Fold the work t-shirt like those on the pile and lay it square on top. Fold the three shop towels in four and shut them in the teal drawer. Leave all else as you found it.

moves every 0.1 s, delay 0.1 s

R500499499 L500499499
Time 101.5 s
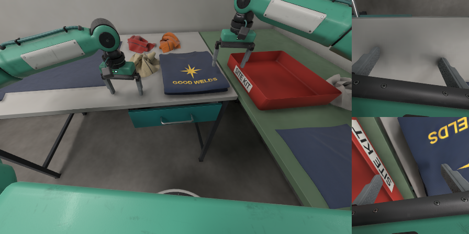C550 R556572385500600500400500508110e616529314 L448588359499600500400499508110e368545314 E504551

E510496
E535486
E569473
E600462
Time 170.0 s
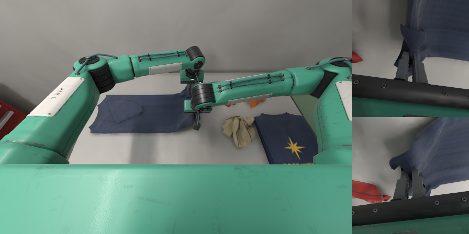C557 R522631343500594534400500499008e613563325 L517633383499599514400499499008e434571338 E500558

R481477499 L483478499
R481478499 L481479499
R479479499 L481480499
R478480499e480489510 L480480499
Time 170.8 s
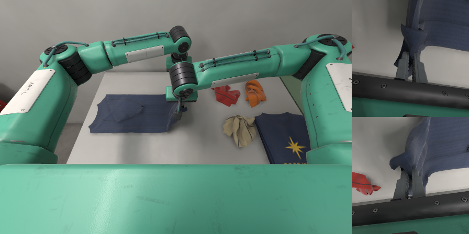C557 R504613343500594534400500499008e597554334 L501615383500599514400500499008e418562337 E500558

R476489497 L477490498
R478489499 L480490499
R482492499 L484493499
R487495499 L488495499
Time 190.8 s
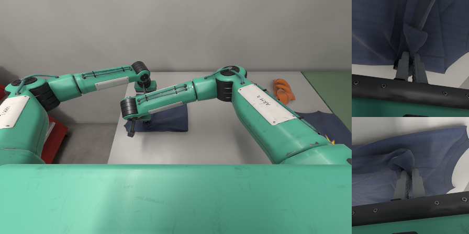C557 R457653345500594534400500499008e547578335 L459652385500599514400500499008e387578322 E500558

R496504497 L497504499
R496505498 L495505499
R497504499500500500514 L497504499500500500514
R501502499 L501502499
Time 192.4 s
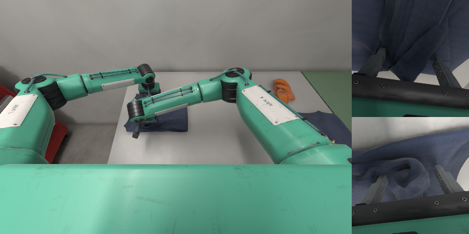C557 R460656344495594533400495499088e551580336 L461656385495599514400495499088e391579324 E500558

hold
hold
hold
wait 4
R496498498500500502496 L495499498501500503496
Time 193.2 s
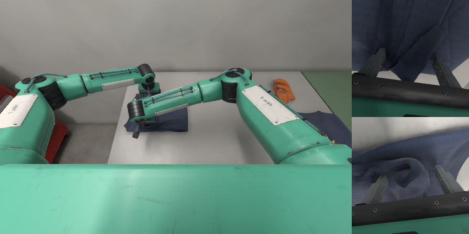C557 R460656344495594533400495499088e552580336 L461656385495599514400495499088e392579325 E500558

R491498498500500504491 L489499498501500505491
R488498499501500505500 L487499498500500505500
R488498499501500505494 L487498499500500504494
R488498499500500505500 L486498499500500505500
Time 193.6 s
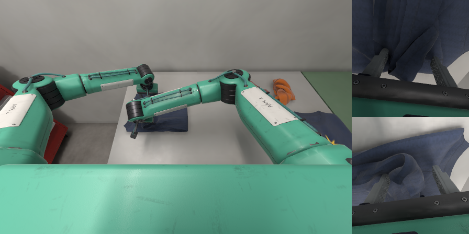C557 R456656344490593534401489499073e551581335 L457656385489598514401489499073e391578324 E500558

R489498499500500505495 L486498499500500505495
R489498499500500505500 L487498499500500505500
R489498499500500505494 L487498499500500505494
R488498499500500505500e495501499 L487498499500500505500
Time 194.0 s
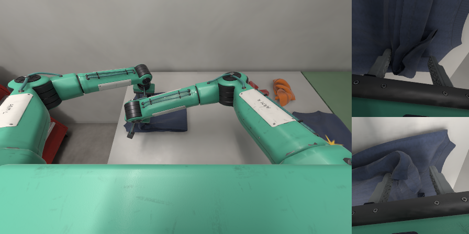C557 R451655344483593534402482499063e550583334 L451655385482597514402482499062e389577324 E500558

R488498499500500504495 L487499499500500505495
R488498499500500503500 L487499499500500504500
R488499499500500503494 L487499499500500503494
R488500499 L487499499e495496498
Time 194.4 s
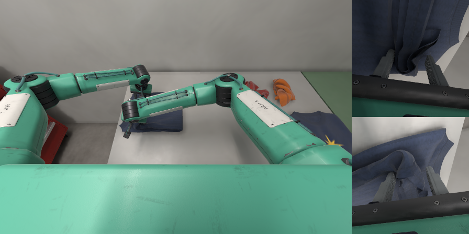C557 R445655344478592533403477499052e547584334 L445655385476596514403476499051e387576323 E500558

R489500498500500501495 L487500499500500501495
R489500498 L487500499
R489500499500500500494 L488500499500500500493
R488500499 L487500499500500500494
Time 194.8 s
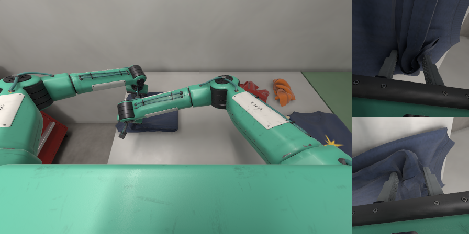C557 R440655344477592533403476500041e543585333 L439655385475596514403475499040e384575322 E500558

R488500499500500500494 L487500499500500500495
R489500499 L487500499
R489500499501500501495 L487500499500500500495
R489500499 L488500499
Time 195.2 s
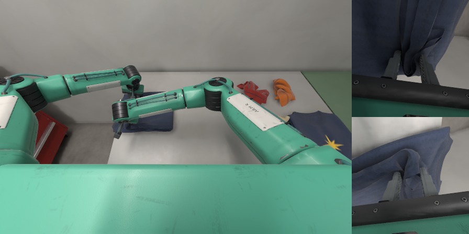C557 R435656344477592533403476500030e538586331 L433656385476596514403475499029e381575319 E500558

R489499499500500500504e487497497 L488499499500500500504
R490494499 L490494499
R494489499500500499506 L493489499501500500506
R500484499500500496500 L500484500501500496500
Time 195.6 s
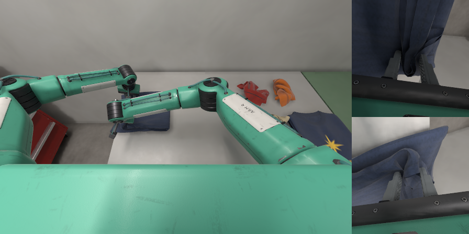C557 R430655344478592533403476500040e533585330 L428655385476596514403476499040e378574317 E500558

R505482499500500492500 L504482500500500492500
R504488499500500494500 L504487499500500494500e495495497
R502495499 Le499496500
L502499499
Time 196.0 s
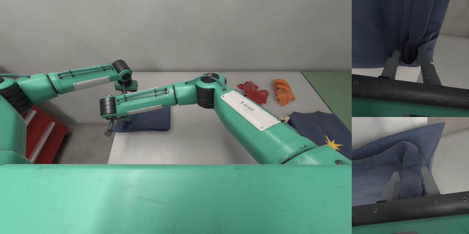C557 R431650344485593533401484500040e530581330 L429650385484598514401484499040e374572314 E500558

hold
hold
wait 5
R501498499 L501498499
R504495500500499499500 L504495499499500498500
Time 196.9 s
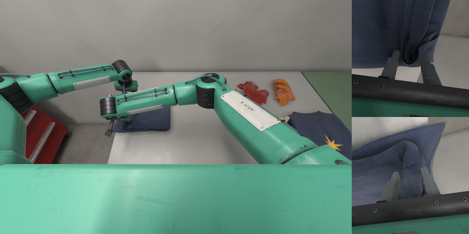C557 R431650344485593533401484500040e530581330 L429650385483598514401483499040e374571314 E500558

R507491501500499498495 L507491500499500497495
R512492503500500497500 L511491500499500497500
R515495503499500496489 L516493499498499496489
R517498503499500496500 L518498499498499496500
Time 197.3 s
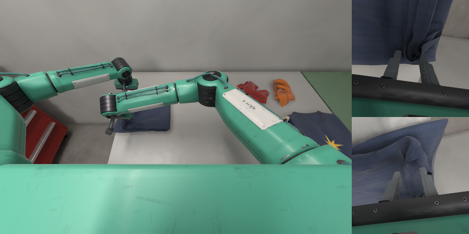C557 R433647345487593533401487499035e532579331 L431647385487598513401487500035e375571315 E500558

R517502503499500496486 L517502500499500497486
R515506502499500497500 L515507499499500497500
R512509500500500498491e504502501 L512509499499500498491
R508511500500500499500e502502500 L507511499500500499500
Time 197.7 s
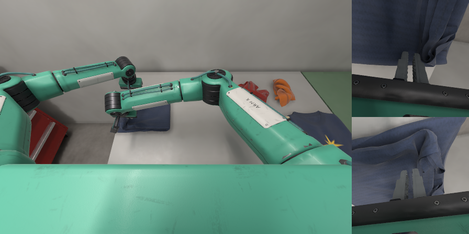C557 R440648346492595531400492499009e535579332 L438648385492599510400492499009e377573317 E500558

R504510499 L504510499
R502506499 L502506499
hold
hold
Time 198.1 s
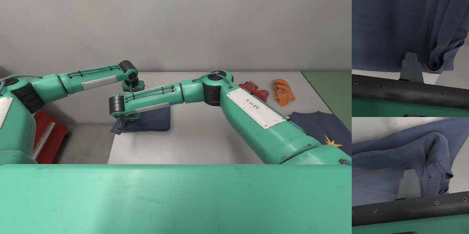C557 R442653346493595531400493499000e536580332 L440653385493599510400493499000e379575317 E500558

hold
R500503499 L500502498
R499508499 L499508498
R499512499 L498513499
R498512499 L498513500
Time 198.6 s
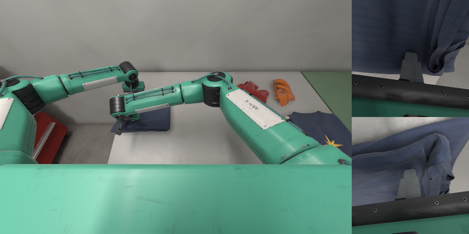C557 R441655346493595531400493499000e535581332 L440655385493599510400493499000e379576317 E500558

R498510499 L499510499
R499507499 L499507499
R501504499 L500505499
R501503499
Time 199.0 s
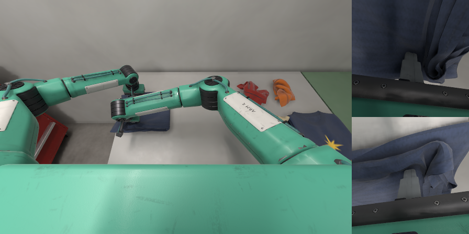C557 R440659347493595531400493499000e534584331 L439659385493599510400493499000e379578317 E500558

L499503499
L499502499
hold
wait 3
R497501499500500500514 L496502499500500500514
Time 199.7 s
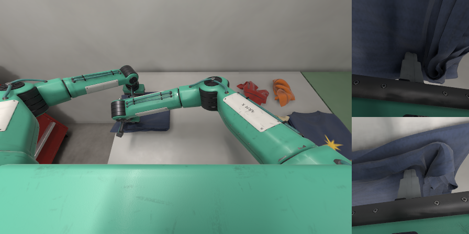C557 R440660347493595531400493499000e534584331 L439659386493599510400494499000e379578317 E500558

R494501499500500500524 L493502499500500500524
R493501499 L492502498
R495502500500500500511 L494502498500500501512
R495502500 L494502499
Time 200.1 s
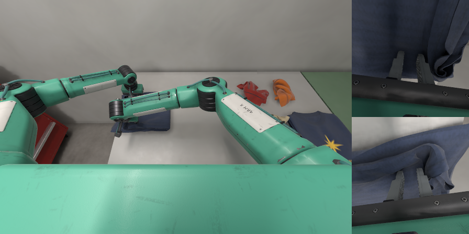C557 R438660347493595532400493499024e532585330 L437659386494599511400494499024e378578316 E500558

R496502500500500500511 L495502499500500500511
R494501499 L493502499
R495501499500500500511 L493502499500500501510
R494501499 L493502499
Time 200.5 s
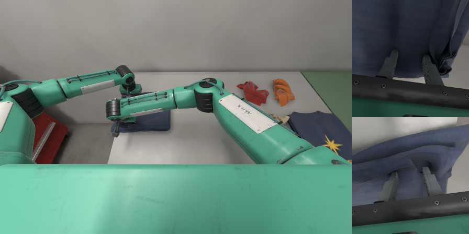C557 R436659347494595532400494499045e529585329 L434659386494599511400494499046e376578315 E500558

R495501500499500501510 L494502499500500501511
R494501500 L493502499
R495501499500500501511 L494502499500500501510
R494501499 L493502499
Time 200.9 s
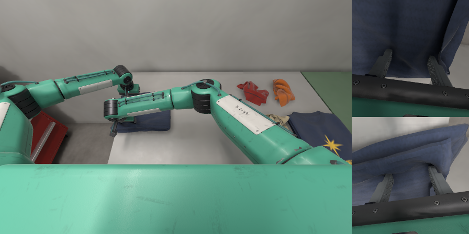C557 R433659347494595531400494499066e527585328 L432659385494599511400494499066e375578314 E500558

R495502499500500501510 L494502499500500501511
R494501499 L493502499
R495501499500500501511 L494502499500500501510
R494501499 L493501499
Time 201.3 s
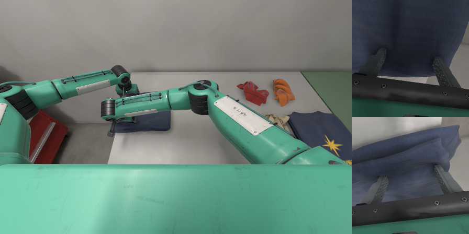C557 R431659347494595531400494498087e524585327 L429659385494599511400494499087e374577313 E500558

R495501500500501501510 L494502499499500501510
R494501499 L493502499
R495501499500500501500 L494501499500500502500
L495501499
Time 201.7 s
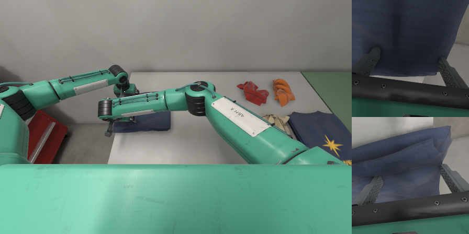C557 R428659347494595532400494499108e522585325 L427659385495599510400495499108e373577312 E500558

R499501499
hold
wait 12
L500501499
R502501500 L501501499
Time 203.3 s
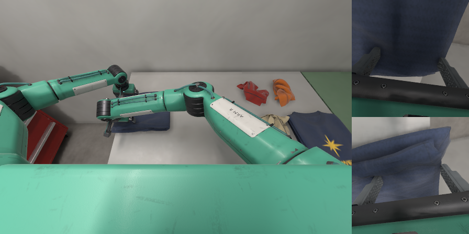C557 R427659347494595532400494499108e521585325 L426659385494599510400494499108e372577311 E500558

R504501500 L503501500
R505501500 L504501500
R508501501 L507501500
R510501501 L509501500
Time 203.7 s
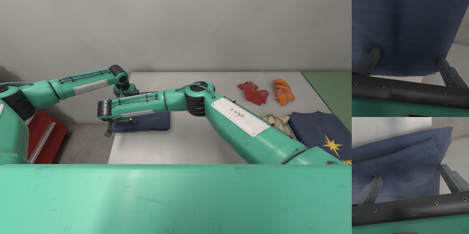C557 R428659347494595532400494499108e522585325 L427658386494599510400494499107e373577312 E500558

R511501501 L511501501
R512501502 L511501501
R512501502 L512501501
R513501502 L513501501
